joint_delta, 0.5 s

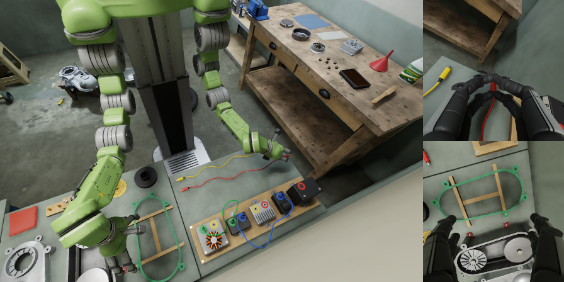R joints 13 23 54 42 119 154 117, 611 -301 160, 7 5 -100, 97 -23 6, 126, tips 18 -74 147, 18 74 147, -18 74 147, -18 -74 147. L joints 0 -19 62 62 -14 -112 -127, 505 393 84, 13 77 -62, 87 21 44, 0, tips 18 3 145, 18 -5 145, -18 -7 147, -18 8 147. Torso joints 688. Base. Camera 763 -110 830, -50 24 -83, 40 92 3

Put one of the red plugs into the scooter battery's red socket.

L559564575489711448711500t500467474i500546458m500550454r500449455 B500500500
